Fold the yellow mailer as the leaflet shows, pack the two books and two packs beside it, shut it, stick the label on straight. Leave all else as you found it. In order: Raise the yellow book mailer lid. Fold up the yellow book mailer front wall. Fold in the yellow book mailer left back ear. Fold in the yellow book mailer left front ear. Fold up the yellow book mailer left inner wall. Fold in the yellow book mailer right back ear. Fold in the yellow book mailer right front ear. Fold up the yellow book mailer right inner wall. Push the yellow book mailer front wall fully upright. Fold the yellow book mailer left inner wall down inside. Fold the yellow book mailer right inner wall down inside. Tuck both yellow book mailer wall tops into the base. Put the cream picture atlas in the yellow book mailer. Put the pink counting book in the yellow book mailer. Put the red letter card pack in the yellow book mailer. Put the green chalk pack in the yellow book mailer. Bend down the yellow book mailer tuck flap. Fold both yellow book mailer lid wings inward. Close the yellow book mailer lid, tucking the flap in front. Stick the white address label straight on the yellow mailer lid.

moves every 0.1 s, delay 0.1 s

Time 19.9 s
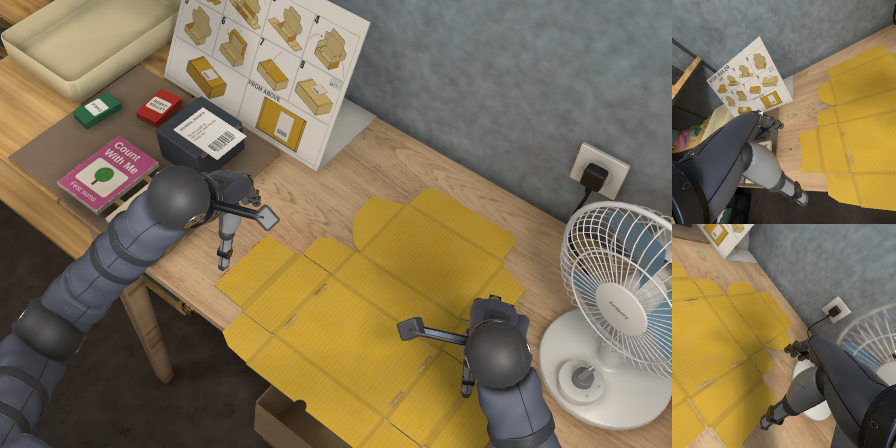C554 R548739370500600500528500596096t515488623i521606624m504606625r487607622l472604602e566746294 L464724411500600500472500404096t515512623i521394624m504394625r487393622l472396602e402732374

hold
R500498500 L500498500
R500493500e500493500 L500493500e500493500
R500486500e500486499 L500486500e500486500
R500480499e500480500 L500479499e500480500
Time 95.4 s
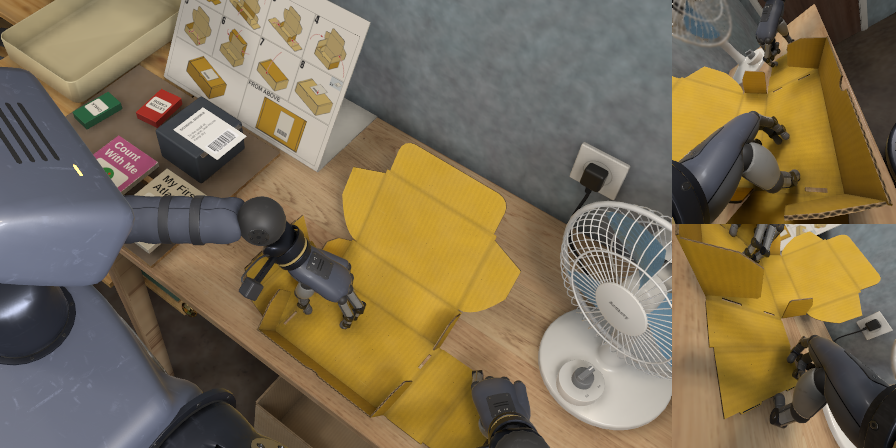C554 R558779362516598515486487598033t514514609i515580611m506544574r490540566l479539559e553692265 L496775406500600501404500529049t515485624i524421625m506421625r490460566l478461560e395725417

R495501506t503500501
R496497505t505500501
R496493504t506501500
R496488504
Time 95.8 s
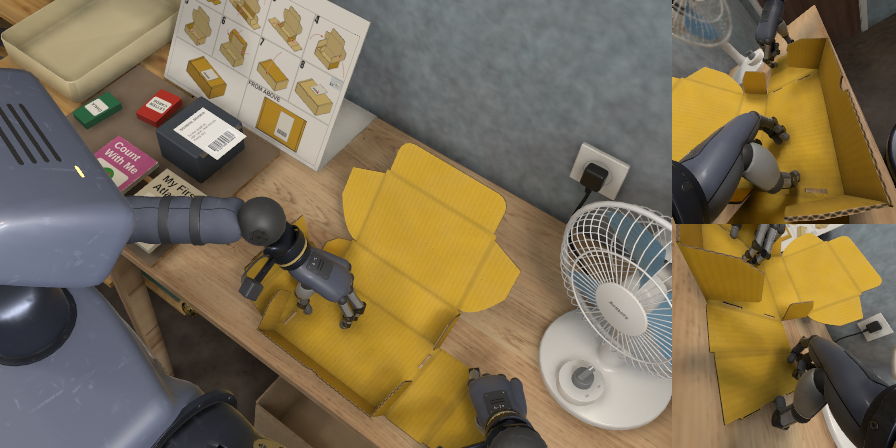C554 R557778363516598515486487598035t512512611i515580611m506544574r490540566l479539559e553693265 L496775406501600500404500529050t515486624i523422625m506421625r490460566l478461560e395725417

R495482506t507502499 Li501498500
R492476508t508503499
R488472511t508503498 Lt500496500
R484471514t508503498 Li500498500
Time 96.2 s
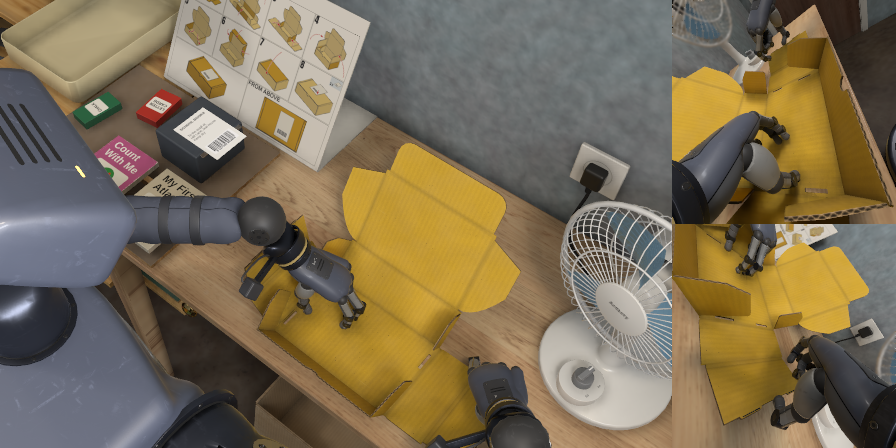C554 R555769364516598515486487598035t513512610i515580611m506544574r490540566l479539559e553690263 L496775406500600500404500529050t515486624i524422625m506421625r490460566l478461560e395725417

R487479512
R494491506 Li500498500
hold
hold
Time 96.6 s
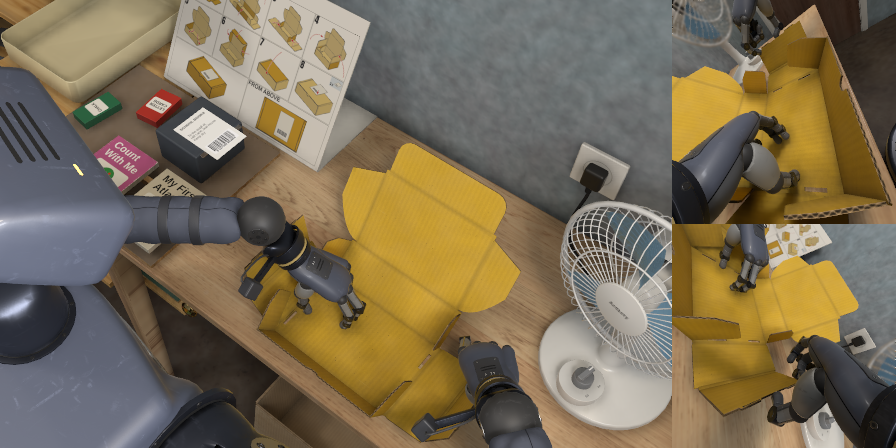C554 R552762368516598515486487598033t518514609i515580611m506544574r490540566l479539559e554689263 L496775406500600500404500529050t515486624i524421625m506420625r490460566l478461560e395725417

R491491507 Lm500501501
R483481513500501500500t502500500 Li500498501
R479478518500504500500
R478481520500506501500t501499501
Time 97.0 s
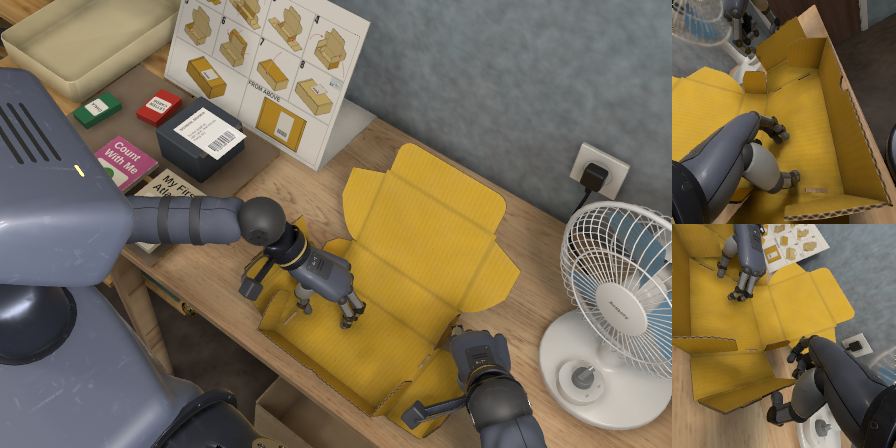C554 R547756371516598515487487598033t518514609i515580611m506544574r490540566l479539559e554690264 L496775406501600501404501529050t515486624i524421625m506420625r490460566l478461560e395725417

R477484522500508501500t500499501
R477487523500510500500
R476491524500511500500t499500500
R475496525500511500500
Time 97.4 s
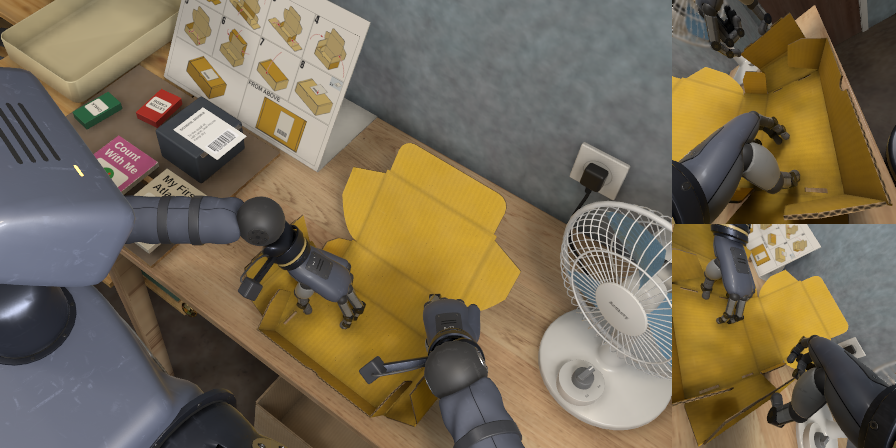C554 R537750380517598513499487599034t518513610i515580611m506544574r490540566l479539559e553698271 L496775406501600500404501529050t515486624i524421626m506420626r490460566l478461560e394725417

R475501525500511500500t499501500e489529534 Li500498500
R475504524500512500500t499501500e486528535 Lt500497501
R477508523500511500500 Lm500501500
R477513522500510500500
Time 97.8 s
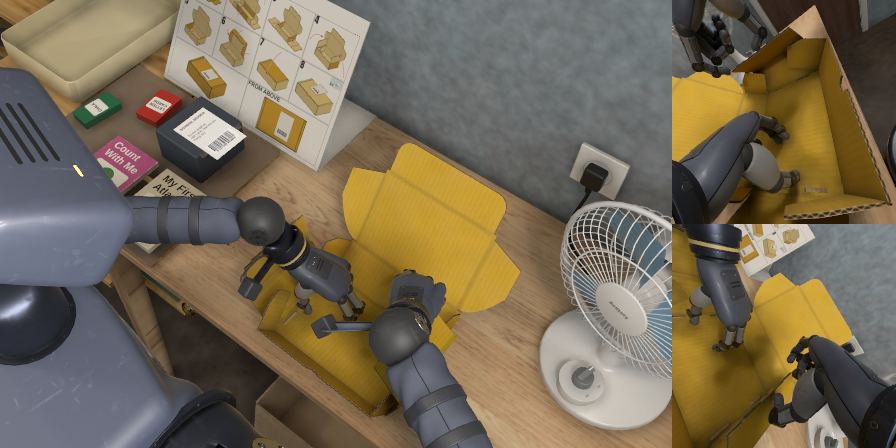C554 R526750390519598510516487598033t515514609i515580611m506544574r490540566l479539559e548710286 L496775406501600500404501529050t515486625i524420626m506420626r490460566l478461560e395725417

R479517521500509499500 Lt500497500
R481520519500509499500
R483524517500508500500
R486523513500507500500t501499500
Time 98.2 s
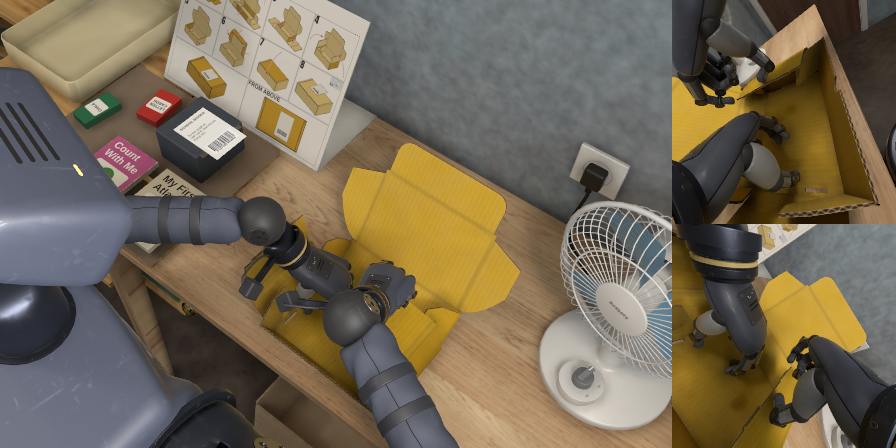C554 R517758398520598507529487595033t515514609i515580611m506544574r490540566l479539559e538721298 L496775406500600501404500529050t515486625i524420626m506421625r490460566l478461560e395725417

R496500504500504500500 Li500500499
R507474496t502499500e510491500
R514463491e518485497
R516464488e518485494 Li500501501
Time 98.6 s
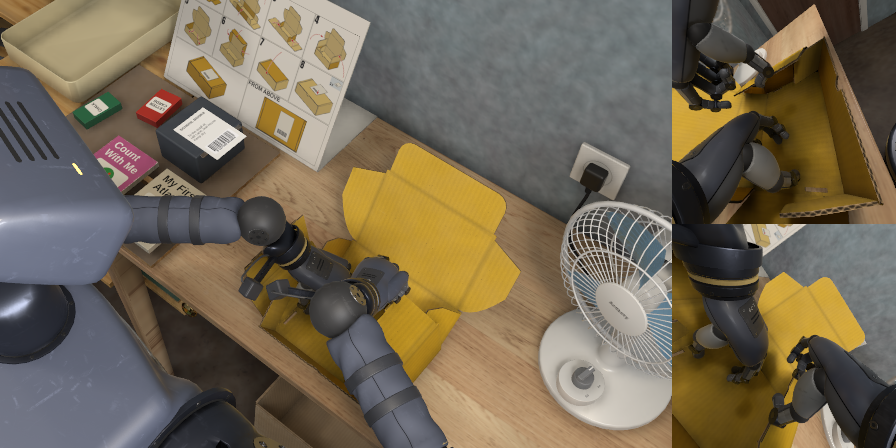C554 R517754398521598507534487593034t516513609i515580611m506544574r490540566l479539559e535723302 L496775406500600501404500529050t515486625i524420625m506420625r490460566l478461560e395725417

R517464488
R518467489499501500500t499500501
R516483492497506503500 L497507500500500503500i500501500
R513499497495511505500t499500500 L496502499501500505500
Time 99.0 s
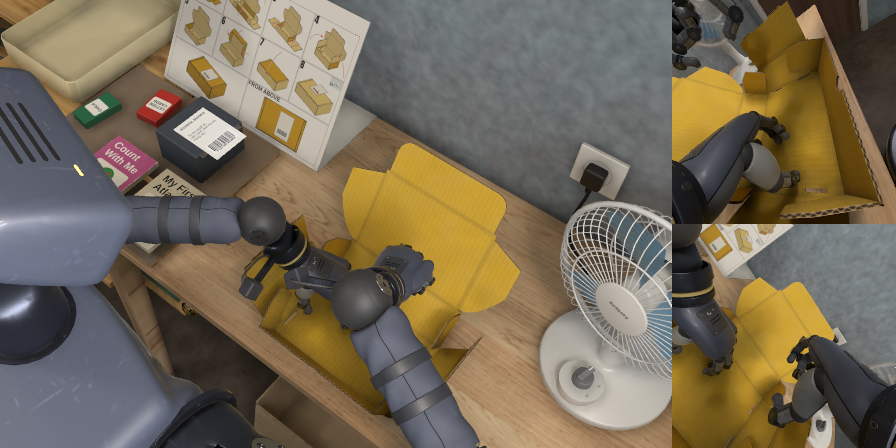C554 R524739392520598505536487593034t516513610i515580611m506544574r490540566l479539559e543717299 L496775406500600501404500529050t515485625i524420626m506420625r490460566l478461560e395725417

R511507500494513506500 L496498497501500506500t500500499m500501500
R511507500494513506500 L495496495502500507500t500502500
R511506498494513506500 L495497493502500507500
R511507498494513506500 L495499492502500506500t500502500
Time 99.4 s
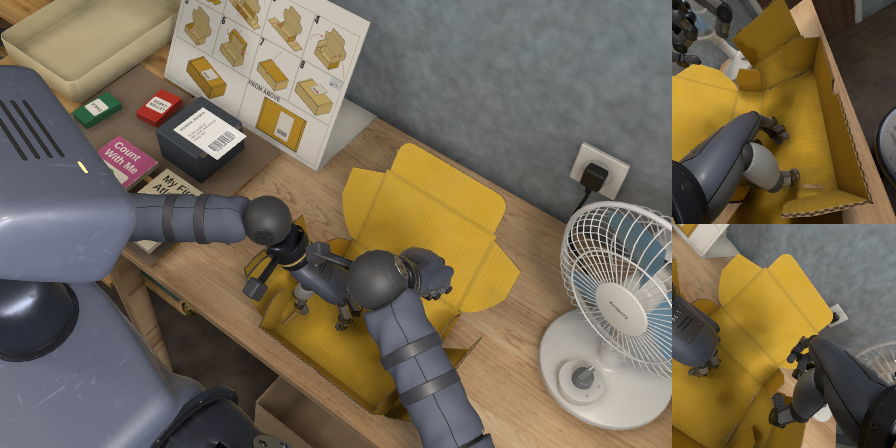C554 R529741392511599494554499584034t516513609i515580611m506544574r490540566l479539559e542717302 L494774404491600503405491529048t515484624i524421626m506421625r490460566l478461560e397725418

R511507498494513506500 L496502493502500504500
R511507499494513506500 L497504496501500503500m500499500
R511507499494513506500 L498507498
R510507498494512506500 L498510499
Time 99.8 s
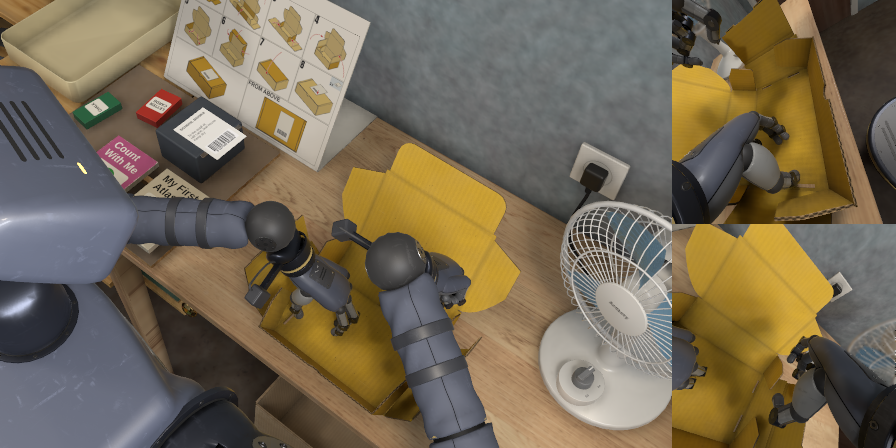C554 R533745390499599484569513572034t516513609i515580611m506544574r490540566l479539559e540718306 L493774402486599505405485529050t515486624i523421625m506421625r490460566l478461560e399725417

R507504499497507504500 L497511499i501499500
R503502500499502501500
Li501497501
Li501496501
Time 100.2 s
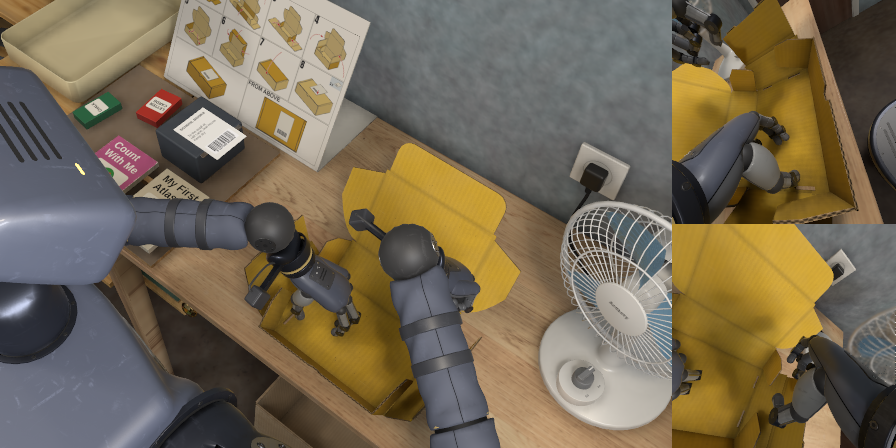C554 R535746389492598480574519564034t516513609i515580611m506544574r490540566l479539559e539718308 L493774402488599504405487528048t515486624i523423624m506422625r490460566l478461560e399725417

R500500501 Lm500497501
Rt500498503i500503504m500500504 Li502495501
Rt502492511i502511512m499505523 Lm500497501
Rt500484514i504519513m499528544 Li502494501
Rt499479509i505517508m500551542 Lm500496501
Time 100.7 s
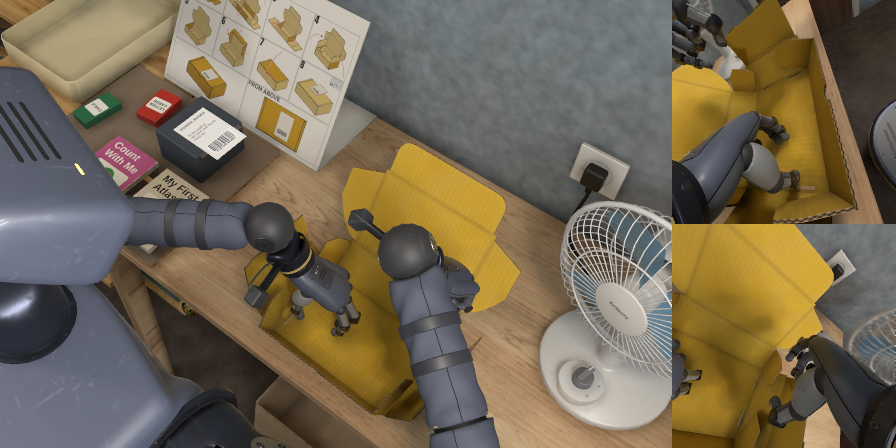C554 R535746389493598480574519565045t517507618i516590620m505545591r490540566l479539559e539718308 L493774402488599504405487528048t515486624i523423625m506422625r490460566l478461560e398725417

Rt501484503i506511502m501553524 Li502494502
Rt500493500i505505500m501532505 Li502493502
Rt499498500m501515500 Lm500496501
Rt498499500
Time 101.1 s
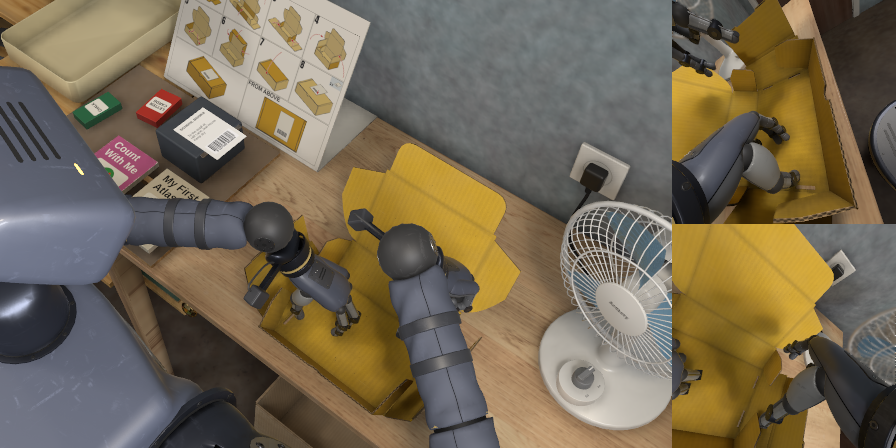C554 R535746389493598480574519565096t516489623i523605625m506602625r490540566l479539559e539718308 L493774402488599504405487528049t515486624i523423626m506420625r490460566l478461560e398725417

R501502501 Li502492501
R501510501e500500497
R500519501e498502495 Li502491500m500498501
R500521500e497505495 Lm500499501
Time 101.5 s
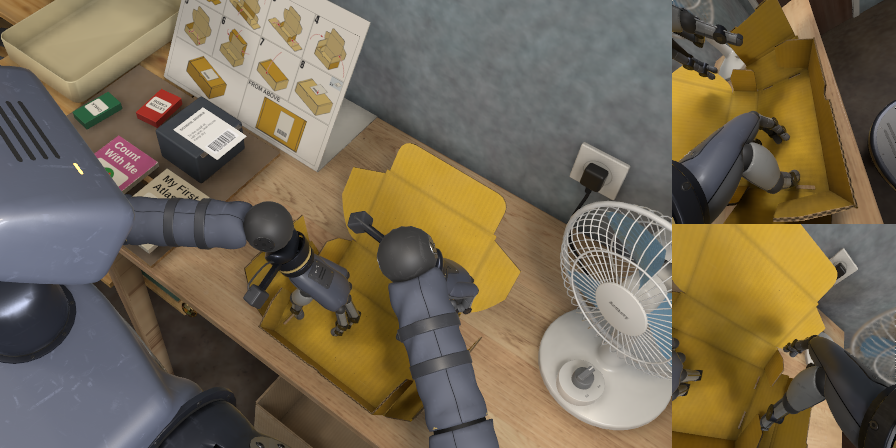C554 R535749390493598480574519565096t515488623i524606624m506606626r490540566l479539559e539718308 L493774402488599504405487528050t515486624i523422626m506419625r490460566l478461560e398725417

R500519501e496505496
R500515501 Li503490500
R499511500
R495506495501500499500 Lm500499501
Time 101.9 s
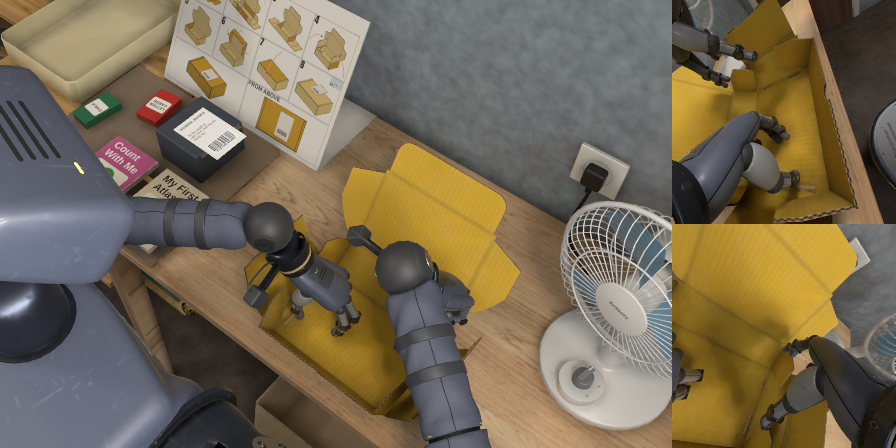C554 R534756390493598480574519565096t515488623i524606624m506606626r490540566l479539559e538720306 L493774402488599504405487529050t515486624i524422625m506420625r490460566l478461560e398725417

R490502490
R487502488501500499500 Li501491501m500500501
R487503488501500498500m500495501 Li501491501
R487505487501500499500m500494501
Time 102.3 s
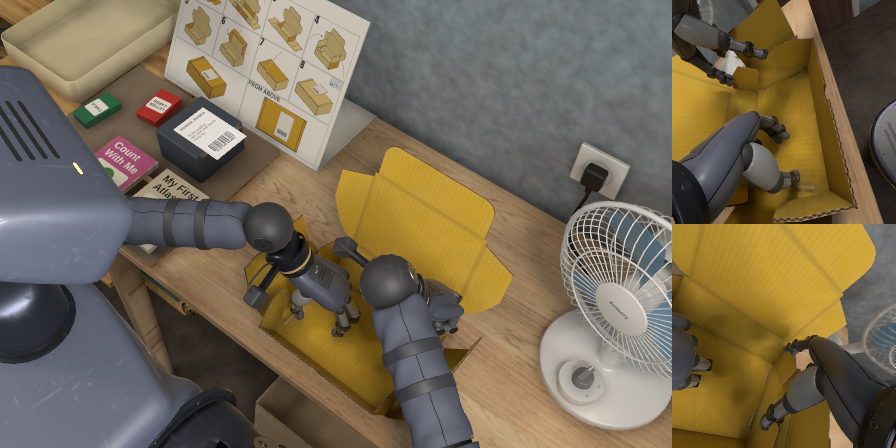C554 R530756386496598483575514565096t515488623i524606624m506611624r490540566l479539559e537722303 L493774402488599505405487529050t515486624i524421625m506420625r490460566l478461560e398725417

R487507487500500500500m500493501
R488509487m501493502 Lm501501501
R489511487m501494502
R491513489m502496502 Li501491500
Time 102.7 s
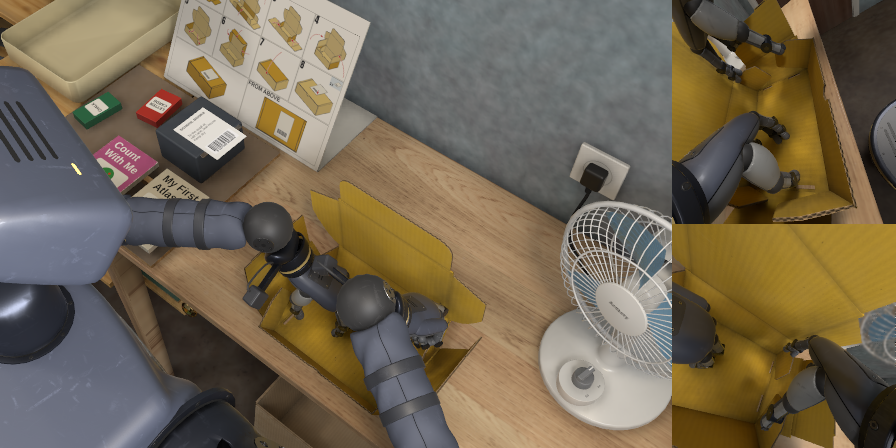C554 R525757381499599485575511565096t515488623i524606624m505605625r490540566l479539559e535724298 L493774402488599504405487529050t515486624i524421626m506420626r490460566l478461560e398725417

R493514491498500503500
R497512494m502500501
Rm502501501 Lm501501500
Lm501502500
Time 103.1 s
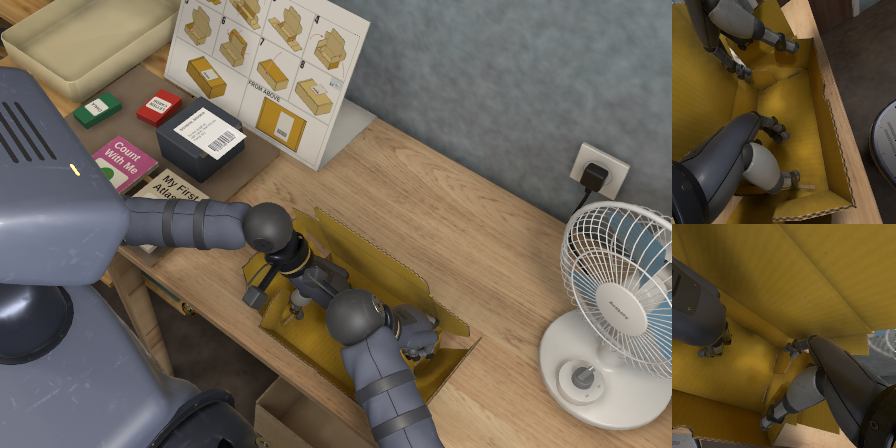C554 R522759378499599486575510565096t515488623i524606624m506604625r490540566l479539559e534725295 L493774402488599505405487529051t515486624i524420625m506420626r490460566l478461560e398725417

Rm502500502
Rm502501502 Li501491501
hold
Rm502502502 Li501492501m500501501
Lm499500500
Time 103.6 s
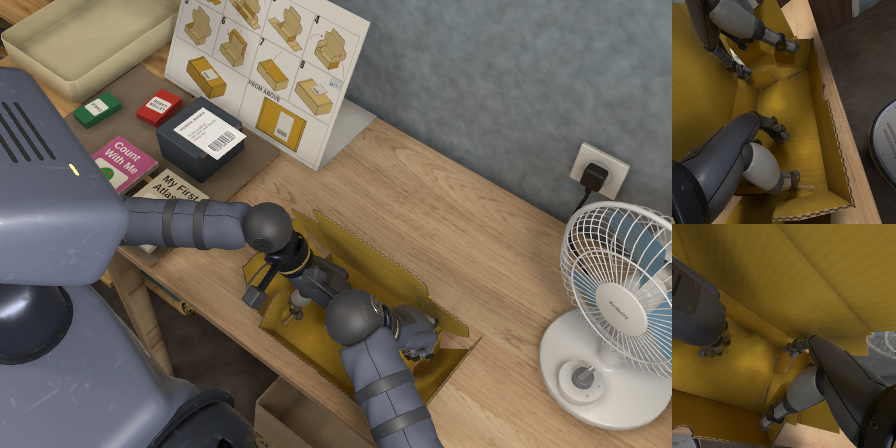C554 R522759378500599486575510565096t515488623i524606624m506605625r490540566l479539559e534725295 L493774402488599504405487529050t515486624i523420625m507421625r490460566l478461560e398725417

Rm503502501 L499511500499502504500m499499500
R501510499 L500511502496505506500
Rm503502501 L500510504493508509500
R501511499m503503501 L500510505491509510500m500498500
